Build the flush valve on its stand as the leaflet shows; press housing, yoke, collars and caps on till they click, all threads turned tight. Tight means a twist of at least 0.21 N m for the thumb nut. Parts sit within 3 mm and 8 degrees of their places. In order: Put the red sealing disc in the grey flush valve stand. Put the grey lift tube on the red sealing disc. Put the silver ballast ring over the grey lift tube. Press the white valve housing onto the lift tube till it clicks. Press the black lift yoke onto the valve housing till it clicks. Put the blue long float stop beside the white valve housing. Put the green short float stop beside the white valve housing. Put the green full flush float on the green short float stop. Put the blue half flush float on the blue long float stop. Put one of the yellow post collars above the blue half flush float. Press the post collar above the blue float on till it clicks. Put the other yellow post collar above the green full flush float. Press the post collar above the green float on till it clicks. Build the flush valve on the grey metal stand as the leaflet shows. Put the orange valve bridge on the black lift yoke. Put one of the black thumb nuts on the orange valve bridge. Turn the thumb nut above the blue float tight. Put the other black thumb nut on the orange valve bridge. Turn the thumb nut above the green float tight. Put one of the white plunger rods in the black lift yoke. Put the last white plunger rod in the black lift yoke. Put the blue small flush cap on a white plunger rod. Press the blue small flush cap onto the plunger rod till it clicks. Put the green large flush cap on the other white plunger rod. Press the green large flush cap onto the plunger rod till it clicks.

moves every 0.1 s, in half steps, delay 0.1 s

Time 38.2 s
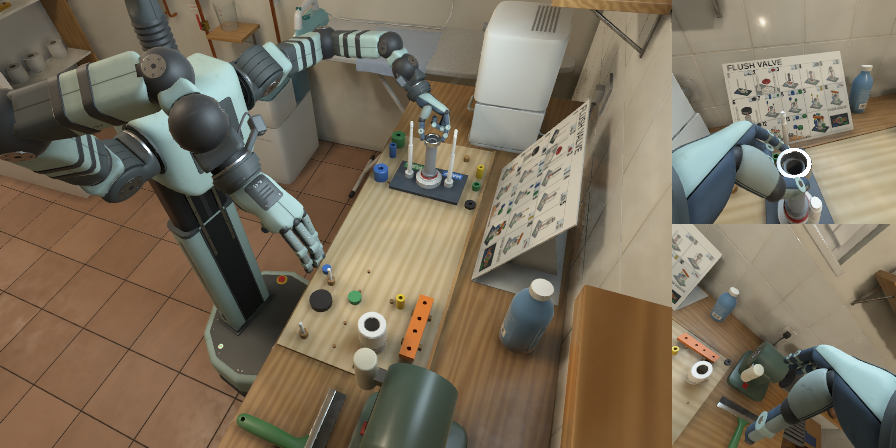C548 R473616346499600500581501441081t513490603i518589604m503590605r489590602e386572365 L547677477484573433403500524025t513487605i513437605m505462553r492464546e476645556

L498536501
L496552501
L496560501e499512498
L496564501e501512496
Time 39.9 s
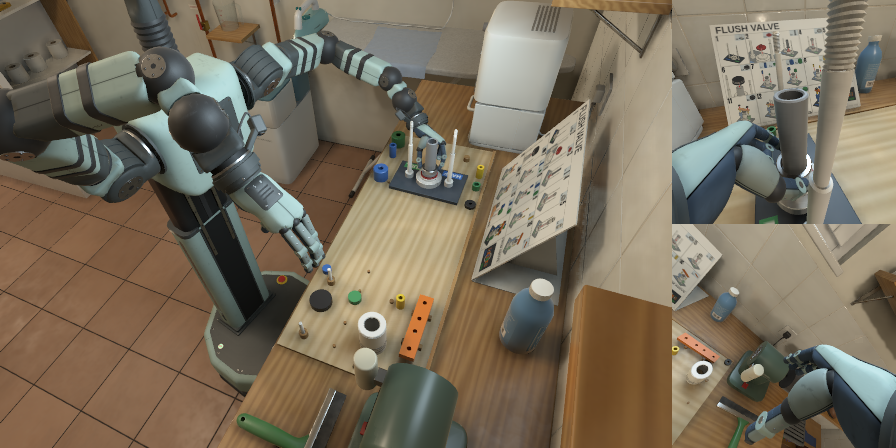C548 R473616346499600500581500441081t513490603i518589604m503590605r489590602e386572364 L547702478484573434403500524027t513489605i512435605m505462553r492464546e476648555

L496470501
L496460501t500503500i500497500
L496452501t500505500i500494500m500501504r500501504
L498438501t500506500i500493500m500501506
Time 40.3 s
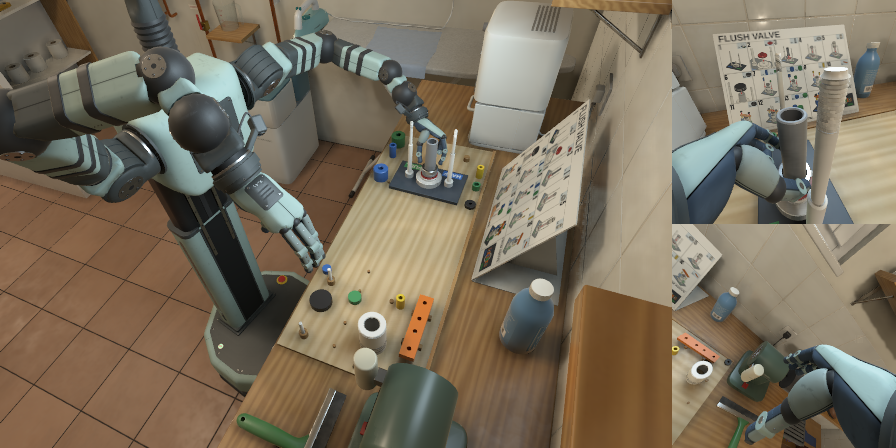C548 R473616346499600500581501441081t513490603i518589604m503590605r489590602e386572364 L547696478484573433403500524030t513490605i512433605m505462553r492464546e475648556

L496428499t500504500m500501507r500501504
L496412499500500500500t500502500m500500505r500501505
L496406499m500500504
L498400499r500501504
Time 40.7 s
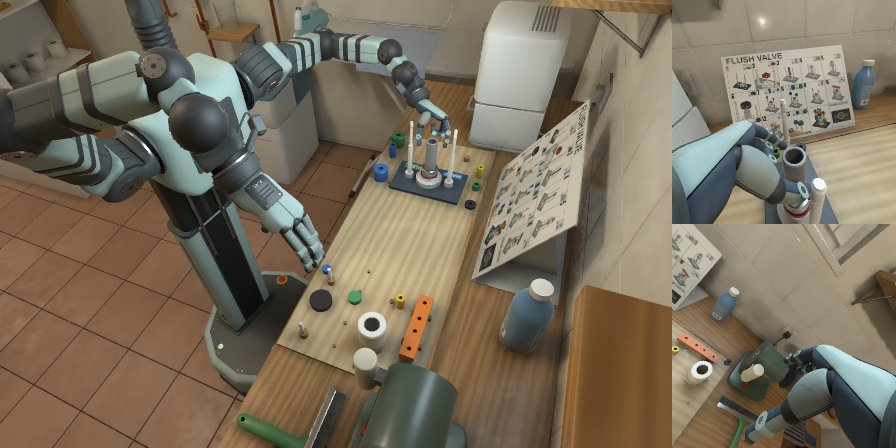C548 R473616346499600500581501441081t513490603i518589604m503590605r489590602e386572364 L547680478484573433403500524037t513495605i512428605m505463560r492466552e475646557

L495404494
L483436466502504499500
L472472438505508497500
L479494452503508497500
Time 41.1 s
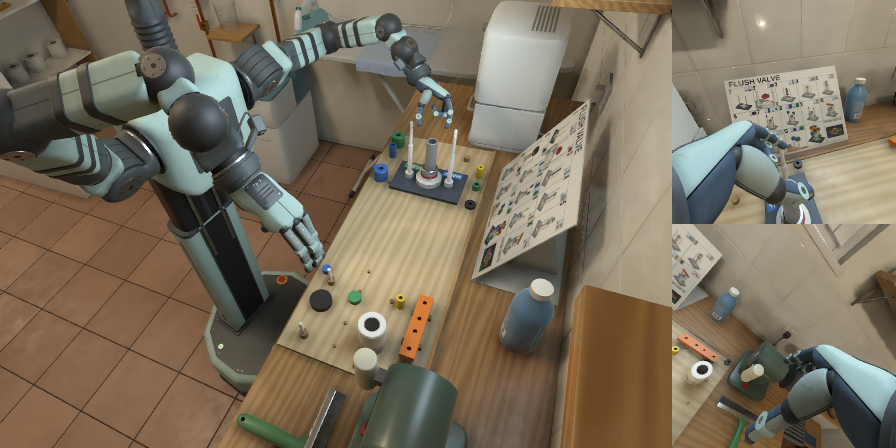C548 R473616346499600500581500441081t513490603i518589604m503590605r489590602e386572364 L545664473483574434403501526037t513495605i512427605m505464562r492466555e478641556

L489498480
hold
hold
hold
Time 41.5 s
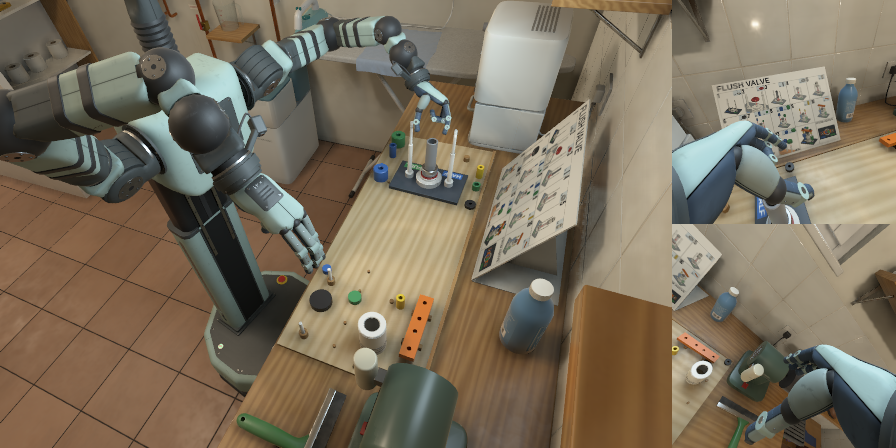C548 R473616346499600500581501441081t513490603i518589604m503590605r489590602e386572364 L544664469482574435404501528037t513495605i512427605m505463562r492466555e480638555

hold
Li501499500m500500501
Lt500503500i502495500m499499510
Lt500509500i504490500m499490528
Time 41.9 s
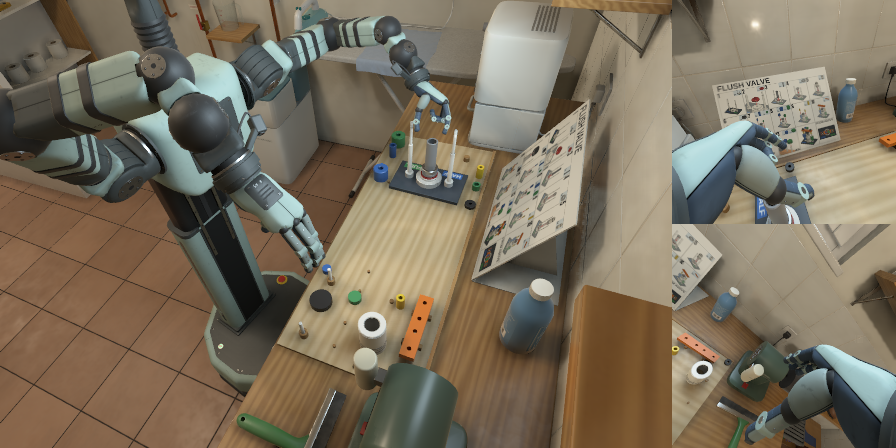C548 R473616346499600500581500441081t513490603i518589604m503590605r489590602e386572364 L544664469482574435404502528037t513495605i513427605m505464563r492466555e480638555

Lt500514499i505488500m499465540
Lt500513499i505488499m501454534
Li504493499m501456517
Lm501474502
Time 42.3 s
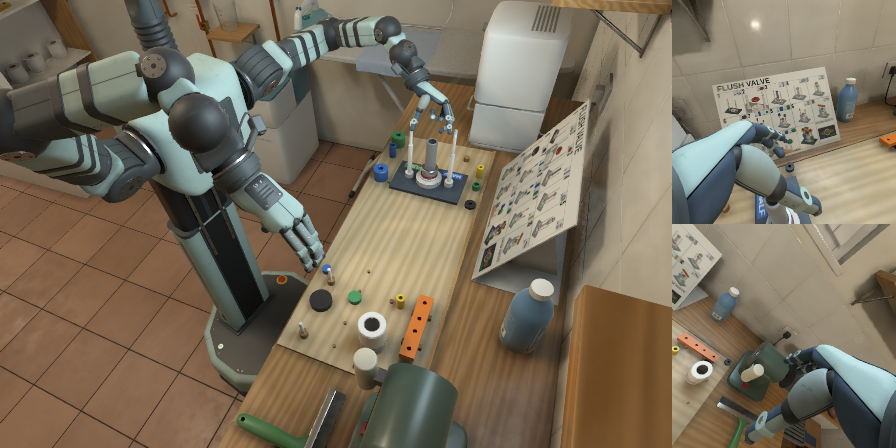C548 R473616346499600500581500441081t513490603i518589604m503590605r489590602e386572364 L544664469482574435404502528076t513509604i518413605m505429605r492466555e480638555

Lm500488499
Lm500496499
L489496480502502499500t500499501i500502501m500501500
L477496443506508495500m500502500
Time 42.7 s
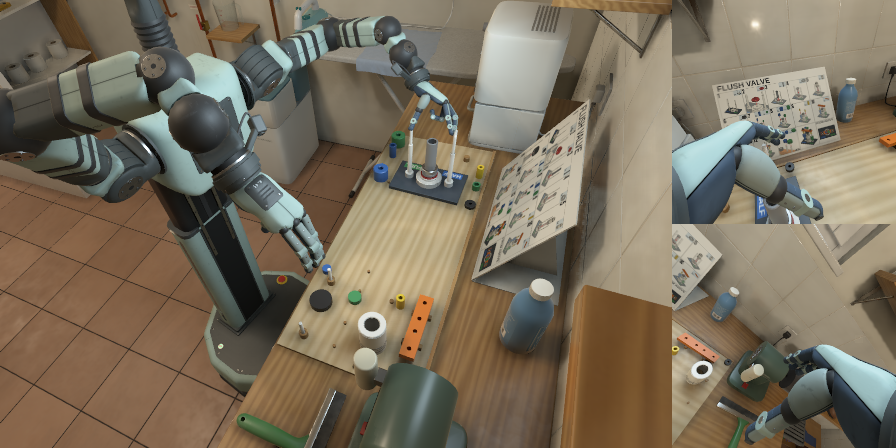C548 R473616346499600500581500441081t513490603i518589604m503590605r489590602e386572364 L543664468482574436404502528081t513510603i520411604m505411605r492466555e481637554

L465498413509514492500
L459504400509518492500
L457510400509520490500
L457512400511522491500
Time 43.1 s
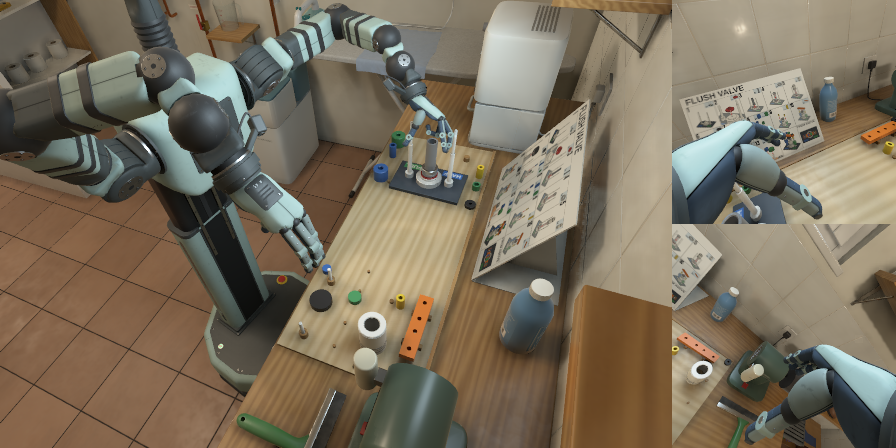C548 R473616346499600500581500441081t513490603i518589604m503590605r489590602e386572364 L537665450479579442408504539081t513509603i520413605m505413605r492466555e487627549

L458510402511522491500
L460510401509522490500
L459512400509522490500
L457512398509522490500
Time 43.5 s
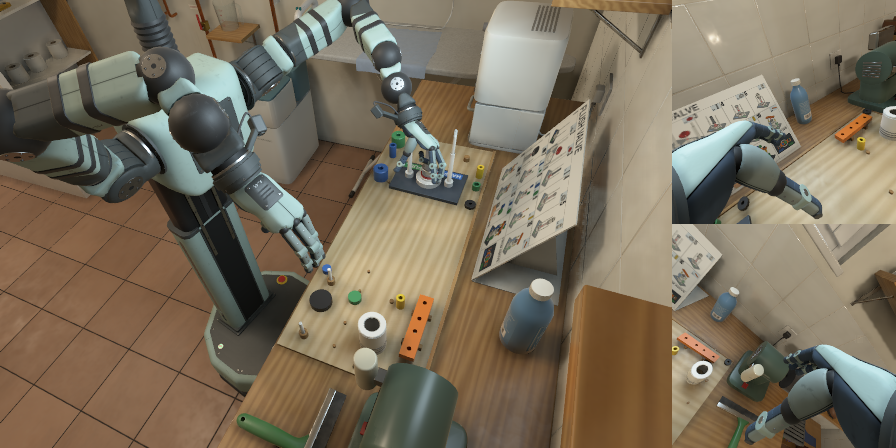C548 R473616346499600500581500441081t513490603i518589604m503590605r489590602e386572365 L529668430476585452416506553081t513509603i520413605m505413605r492466555e498612533

L457512400511520491500
L459512400512520489500
L457512400510522488500
L458514402509522490500
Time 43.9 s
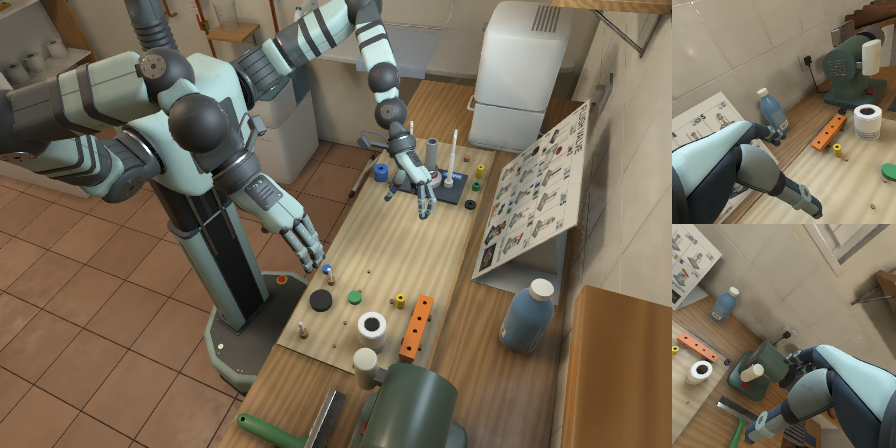C548 R473616345499600500581500441081t513490603i518589604m503590605r489590602e386572365 L521671408476590464426507567081t513509603i520413605m505413605r492466555e504603510

L458514402509522490500
L458514402511520491500e492504385
L458514402511520491500e483508387
L458518402511522491500
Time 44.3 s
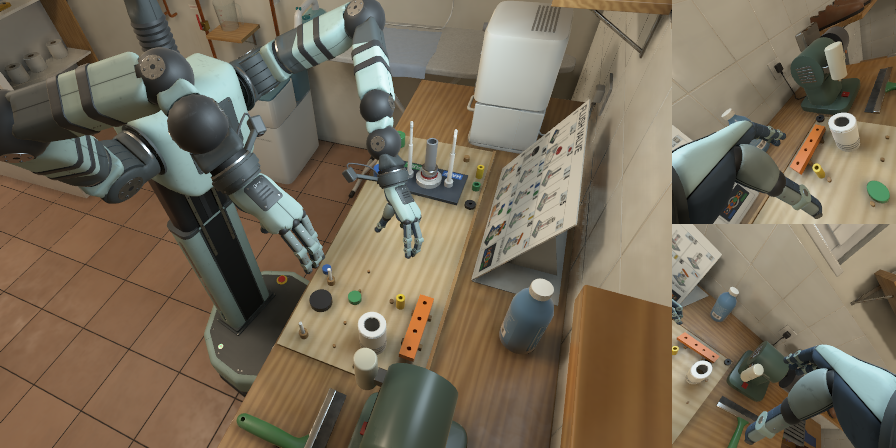C548 R473616345499600500581500441081t513490603i518589604m503590605r489590602e385572365 L513674387477594475438505578081t513509604i520413605m505413605r492466555e504600485

L459518405509522490500
L459520405509522490500
L462524410509520490500
L464528416509518490500
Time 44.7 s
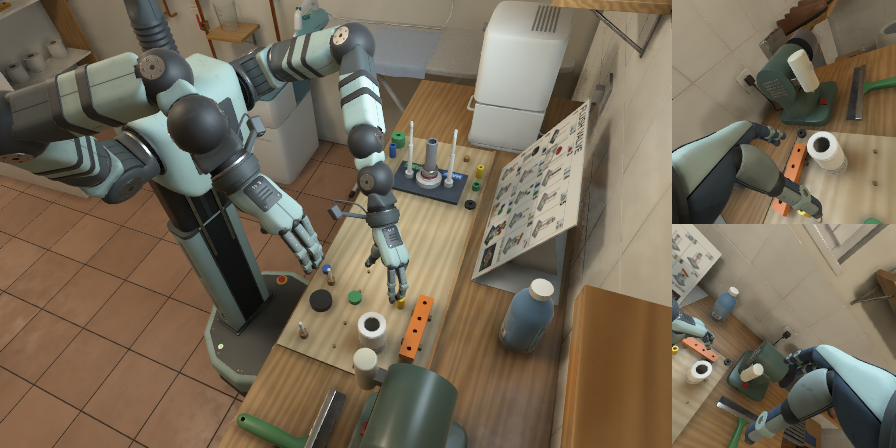C548 R473616345499600500581500441081t513490603i518589604m503590605r489590602e385572365 L506679366481597487452502588081t513509604i520413605m505413605r492466555e497603462

L472532438506514493500
L482538463504510495500
L493532488
L498516499
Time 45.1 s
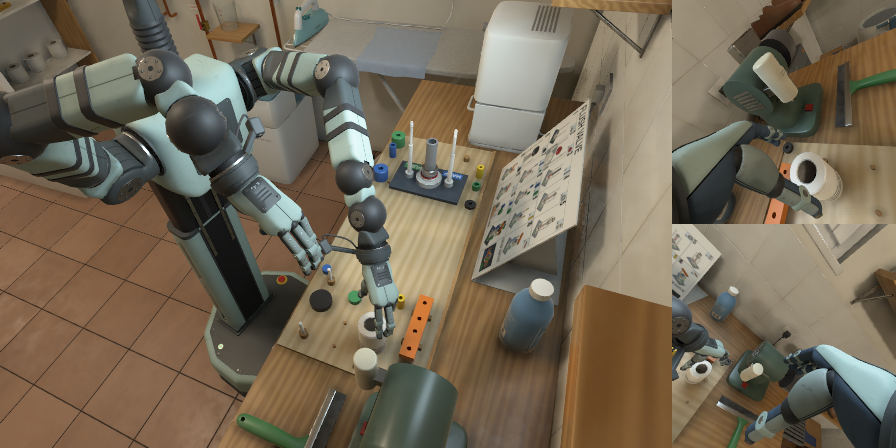C548 R472616345499600500581500441081t513490603i518589604m503590605r489590602e385572365 L501687354484598493460500592081t513509604i520413605m505413605r492466555e489610446

hold
L501498504
hold
hold
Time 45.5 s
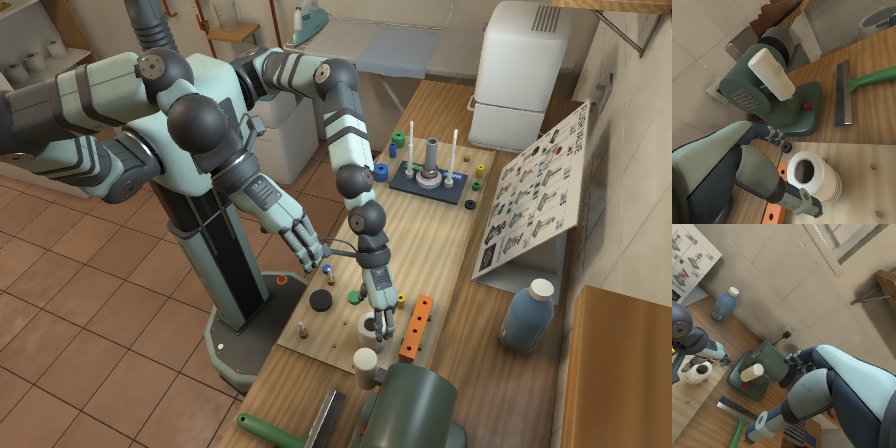C548 R473616345499600500581500441081t513490603i518589604m503590605r489590602e385572365 L501688354484598493460500592081t513509604i520413605m505413605r492466555e488612445

hold
L502498507
L504498507
hold
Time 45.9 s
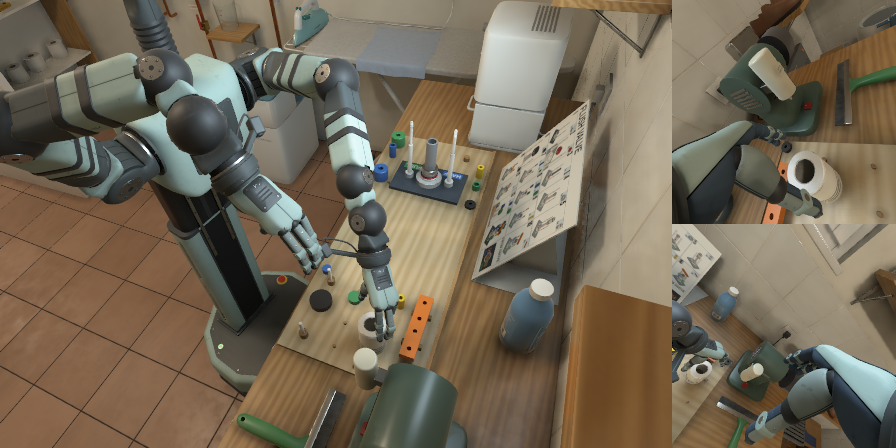C548 R472616345499600500581500441081t513490603i518589604m503590605r489590602e385572365 L501688354484598493460500592081t513509604i520413605m505413605r492466555e488612445

hold
hold
L495514503t500494501i500502500m500502500
L493530504t500492501i500505500m500505500
L494536505t500492501i500505500
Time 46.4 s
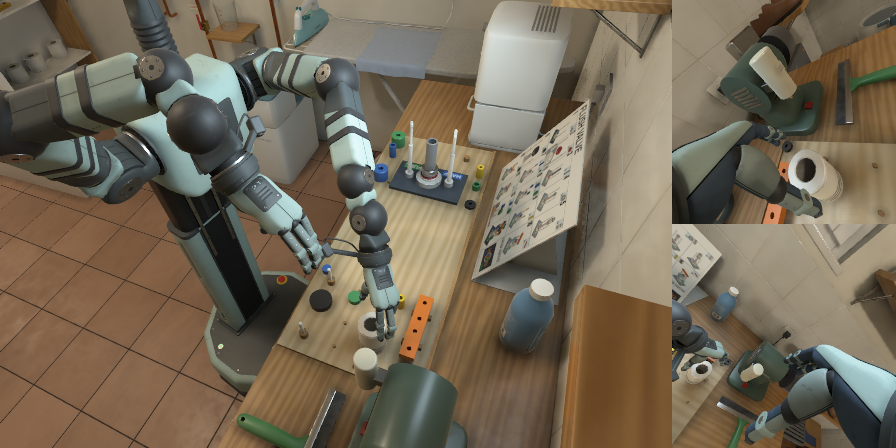C548 R472616345499600500581500441081t513490603i518589604m503590605r489590602e385572365 L501689354484598493460500592081t513508604i520414605m505413605r492466555e489613445

L496530505t500494500i500505500m500505500
L497524503t500495500i500505500m500505500
L499516504t500496500i500505500m500505500
L499512504t500495500i500505500m500505500
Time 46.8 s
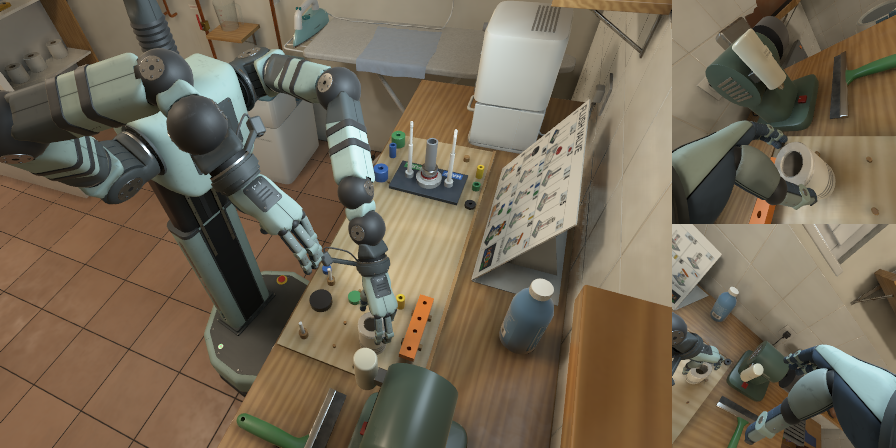C548 R473616345499600500581501441081t513490603i518589604m503590605r489590602e385572365 L501696354484598493460500592067t513499605i520420605m505419605r492466555e489617444

L501506504t500495500i500505500m500505500
L499502504i500505500m500505500
Lt500496500i500505500m500505500
Lt500501500i501500500m500505500
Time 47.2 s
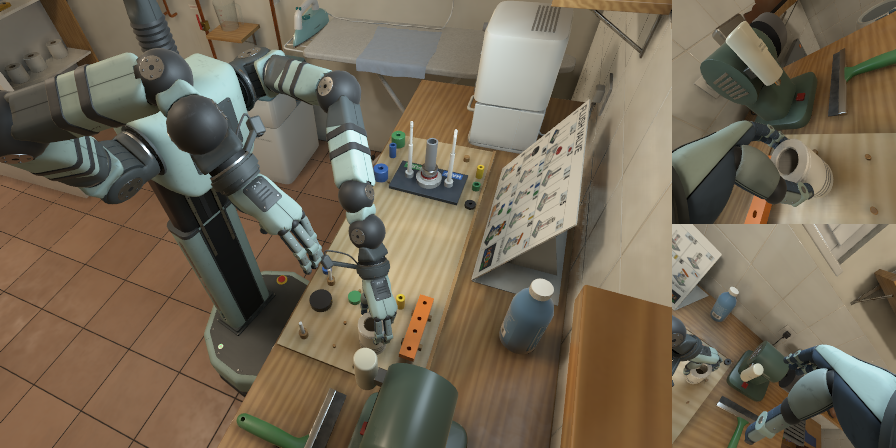C548 R473616345499600500581500441081t513490603i518589604m503590605r489590602e385572365 L501698354484599493460500592055t513494605i520427605m505426605r492466555e489618443

Li500501500m501500500
Lt500486499i500507500m500505499r500500499
Lt501471496i499514499m500511498r500500498
Lt503462491i499518498m500517496
Li498518498r500500497
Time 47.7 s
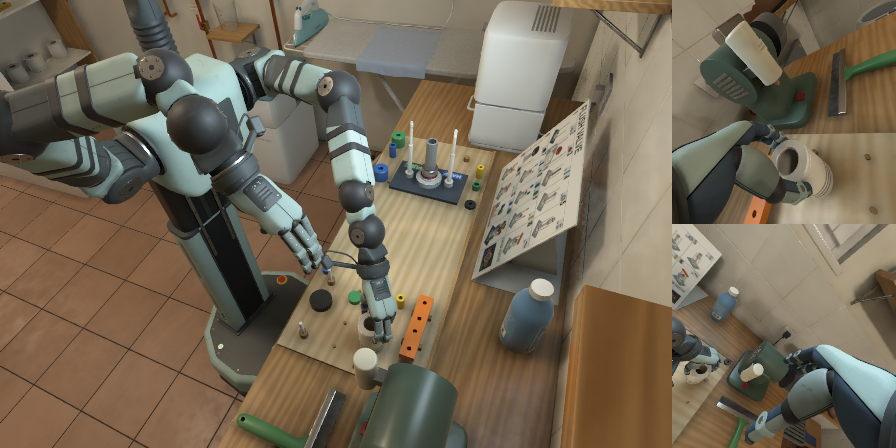C548 R472616345499600500581500441081t513490603i518589604m503590605r489590602e385572365 L501698355484599493460500592052t512492605i520428605m505427605r492466554e489618443

Lt503464490i498521497m500519496
Lr500500498
L499494502r500500498
L499476504r500500498
L498454508
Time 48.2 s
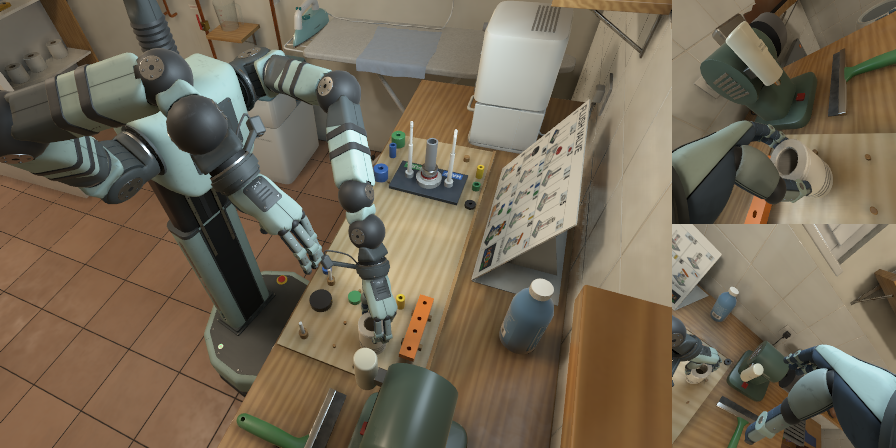C548 R473616345499600500581501441081t513490603i518589604m503590605r489590602e385572365 L501697354484599493460500592051t512491605i521428605m505427605r492466551e489618443

L504438522t504465490r500499498e512464522
L513434539
L525436564
L533446585
